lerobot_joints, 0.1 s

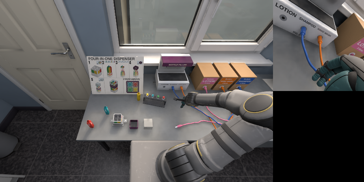R joints 72 37 49 128 -113 24 103, 429 -158 91, -5 9 -100, 85 -51 -9, 30, tips 13 18 104, 20 61 105, 6 60 105. Torso joints 587. Base. Head 0 52. Camera 14 158 772, 62 0 -79, 0 -100 0
{"j1.pos": 71.7, "j2.pos": 37.0, "j3.pos": 49.3, "j4.pos": 128.5, "j5.pos": -112.7, "j6.pos": 23.6, "j7.pos": 102.9, "grip.pos": 38, "thumb_x.pos": 12.8, "thumb_y.pos": 17.7, "thumb_z.pos": 104.2, "index_x.pos": 19.9, "index_y.pos": 60.8, "index_z.pos": 105.1, "middle_x.pos": 5.6, "middle_y.pos": 60.4, "middle_z.pos": 105.0, "t1.pos": 587.1, "forward.pos": 0.0, "left.pos": 0.0, "turn_left.pos": 0.0, "pan.pos": 0.1, "tilt.pos": 52.0}

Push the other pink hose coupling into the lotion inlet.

{"j1.pos": 77.6, "j2.pos": 36.1, "j3.pos": 48.5, "j4.pos": 131.6, "j5.pos": -120.6, "j6.pos": 14.3, "j7.pos": 97.0, "grip.pos": 38, "thumb_x.pos": 12.5, "thumb_y.pos": 17.4, "thumb_z.pos": 104.5, "index_x.pos": 20.2, "index_y.pos": 61.6, "index_z.pos": 105.3, "middle_x.pos": 5.6, "middle_y.pos": 61.2, "middle_z.pos": 105.1, "t1.pos": 587.1, "forward.pos": 0.0, "left.pos": 0.0, "turn_left.pos": 0.0, "pan.pos": 0.1, "tilt.pos": 52.0}
